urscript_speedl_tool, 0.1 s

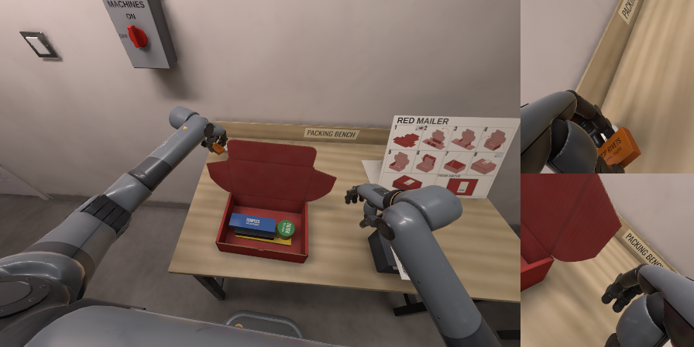R 286 517 289, 0 100 0, -12 0 99, 61, tips 16 8 124, 27 85 125, 6 85 124, -16 86 121. L -180 557 616, -13 98 12, -66 1 -75, 30, tips 17 -23 123, 26 -69 125, 6 -70 124, -14 -64 121. Base. Head 8 50. Camera 652, 0 77 64, 100 0 0

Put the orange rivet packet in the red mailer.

speedl(in_tool([0.000, 0.000, 0.000, 0.00, 0.00, 0.00]), a=5) # right
rq_move(91) # right
set_thumb([0.000, 0.000, 0.000]) # right
set_index([0.000, 0.000, 0.000]) # right
set_middle([0.000, 0.000, 0.000]) # right
set_ring([0.000, 0.000, 0.000]) # right
speedl(in_tool([-0.003, 0.143, -0.080, -0.03, 0.00, -0.16]), a=5) # left
rq_move(214) # left
set_thumb([0.000, 0.000, 0.000]) # left
set_index([0.000, 0.000, 0.000]) # left
set_middle([0.000, 0.000, 0.000]) # left
set_ring([0.000, 0.000, 0.000]) # left
set_base([0.000, 0.000, 0.00])
set_head([0.00, 0.00])
